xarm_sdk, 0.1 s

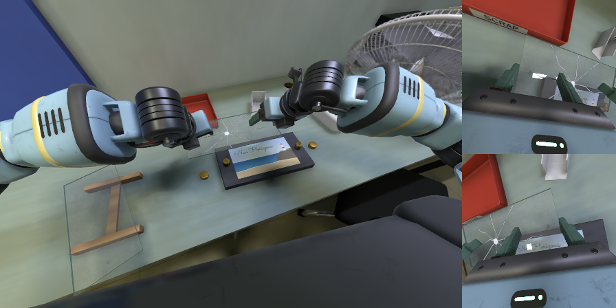R 563 -197 847, 51 22 -83, 5 -97 -23, 77. L 546 19 845, 53 -16 -83, 8 -97 23, 76. Base. Camera 220 -15 1185, 58 -12 -81, -21 -98 0
right.set_servo_cartesian([562.5, -197.4, 846.9, -164.7, -30.5, -5.0])
right.set_gripper_position(596)
left.set_servo_cartesian([545.8, 18.9, 844.9, 164.3, -30.1, 12.7])
left.set_gripper_position(589)
base.move(0.0, 0.0, 0.0)

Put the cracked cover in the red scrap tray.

right.set_servo_cartesian([592.0, -149.9, 847.5, -162.9, -30.6, -4.8])
right.set_gripper_position(581)
left.set_servo_cartesian([574.8, 49.9, 846.9, 162.5, -30.0, 12.9])
left.set_gripper_position(574)
base.move(0.0, -0.2, 0.0)
